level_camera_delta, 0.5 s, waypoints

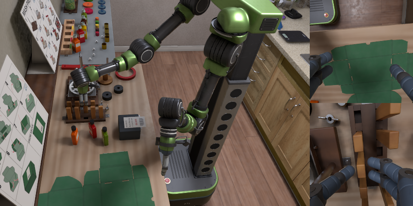R -290 1066 1082, 0 100 0, 16 0 -99, 20, tips 0 -19 145, 12 18 147, -12 18 147. L 115 907 617, 0 100 0, -2 0 -100, 90, tips 0 54 145, 12 -53 147, -12 -53 147. Base. Camera 1170, 6 69 72, 100 -9 0

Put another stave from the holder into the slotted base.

R501501501500501500484t500507501i500489500m500491500 L500500500500500500499t500500500i500500499m500500499 B500500500
